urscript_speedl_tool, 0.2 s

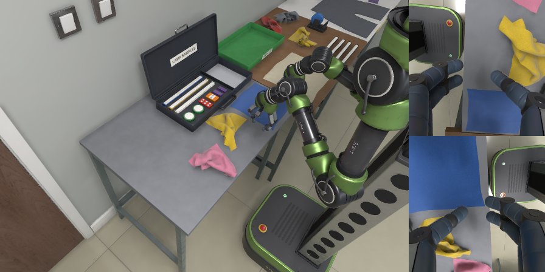R 416 798 910, 0 100 0, 77 0 -63, 23, tips 0 -20 145, 12 19 146, -12 20 146. L 271 800 736, 0 100 0, -78 0 63, 37, tips 0 28 146, 12 -26 147, -12 -26 147. Base. Camera 1761, 4 77 63, 100 -5 0

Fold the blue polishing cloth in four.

speedl(in_tool([0.009, 0.004, 0.000, 0.00, 0.00, 0.00]), a=5) # right
rq_move(210) # right
set_thumb([0.000, 0.000, 0.000]) # right
set_index([0.000, 0.000, 0.000]) # right
set_middle([0.000, 0.000, 0.000]) # right
speedl(in_tool([-0.009, -0.004, -0.002, 0.00, 0.00, 0.00]), a=5) # left
rq_move(180) # left
set_thumb([0.000, 0.000, 0.000]) # left
set_index([0.000, 0.000, 0.000]) # left
set_middle([0.000, 0.000, 0.000]) # left
set_base([-0.003, -0.260, -0.01])
